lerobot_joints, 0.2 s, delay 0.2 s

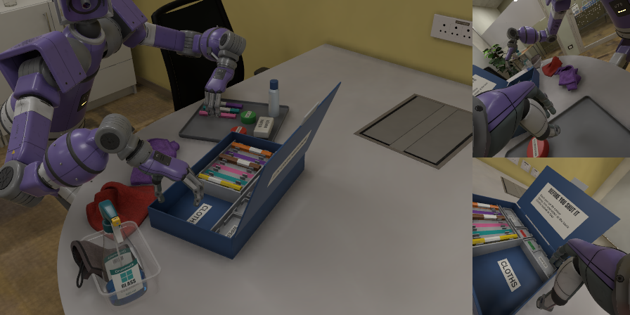R joints 52 56 3 113 62 -80 4, 523 -346 133, 8 2 -100, 96 26 8, 72, tips 15 3 124, 21 90 126, 4 91 125, -13 91 121. L joints 73 54 -35 112 102 -83 -49, 420 152 92, -6 -10 -99, 7 99 -10, 22, tips 15 -28 125, 21 -65 126, 4 -66 125, -13 -66 122. Torso joints 318. Base. Camera 966 -1147 847, -28 78 -56, 95 32 -4
{"right_j1.pos": 51.6, "right_j2.pos": 55.9, "right_j3.pos": 3.2, "right_j4.pos": 112.6, "right_j5.pos": 61.6, "right_j6.pos": -80.4, "right_j7.pos": 4.0, "right_grip.pos": 75, "right_thumb_x.pos": 15.1, "right_thumb_y.pos": 3.3, "right_thumb_z.pos": 124.4, "right_index_x.pos": 21.4, "right_index_y.pos": 90.0, "right_index_z.pos": 125.8, "right_middle_x.pos": 4.1, "right_middle_y.pos": 90.8, "right_middle_z.pos": 125.4, "right_ring_x.pos": -12.7, "right_ring_y.pos": 91.3, "right_ring_z.pos": 121.5, "left_j1.pos": 72.7, "left_j2.pos": 53.9, "left_j3.pos": -35.4, "left_j4.pos": 112.3, "left_j5.pos": 102.2, "left_j6.pos": -82.8, "left_j7.pos": -48.8, "left_grip.pos": 23, "left_thumb_x.pos": 14.7, "left_thumb_y.pos": -28.1, "left_thumb_z.pos": 124.7, "left_index_x.pos": 20.9, "left_index_y.pos": -65.4, "left_index_z.pos": 125.6, "left_middle_x.pos": 3.9, "left_middle_y.pos": -65.6, "left_middle_z.pos": 125.3, "left_ring_x.pos": -12.6, "left_ring_y.pos": -66.3, "left_ring_z.pos": 121.9, "t1.pos": 317.7, "forward.pos": 0.0, "left.pos": 0.0, "turn_left.pos": 0.0}

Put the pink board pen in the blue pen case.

{"right_j1.pos": 51.5, "right_j2.pos": 55.9, "right_j3.pos": 3.1, "right_j4.pos": 112.6, "right_j5.pos": 61.5, "right_j6.pos": -80.4, "right_j7.pos": 4.0, "right_grip.pos": 75, "right_thumb_x.pos": 15.2, "right_thumb_y.pos": 3.2, "right_thumb_z.pos": 124.4, "right_index_x.pos": 21.4, "right_index_y.pos": 89.7, "right_index_z.pos": 125.8, "right_middle_x.pos": 4.2, "right_middle_y.pos": 90.4, "right_middle_z.pos": 125.4, "right_ring_x.pos": -12.7, "right_ring_y.pos": 90.9, "right_ring_z.pos": 121.4, "left_j1.pos": 62.9, "left_j2.pos": 70.4, "left_j3.pos": -29.6, "left_j4.pos": 116.2, "left_j5.pos": 108.6, "left_j6.pos": -78.9, "left_j7.pos": -56.6, "left_grip.pos": 25, "left_thumb_x.pos": 14.7, "left_thumb_y.pos": -26.9, "left_thumb_z.pos": 124.7, "left_index_x.pos": 20.9, "left_index_y.pos": -66.4, "left_index_z.pos": 125.6, "left_middle_x.pos": 3.9, "left_middle_y.pos": -66.0, "left_middle_z.pos": 125.3, "left_ring_x.pos": -12.6, "left_ring_y.pos": -67.3, "left_ring_z.pos": 121.9, "t1.pos": 318.6, "forward.pos": 0.1, "left.pos": -0.1, "turn_left.pos": 0.0}
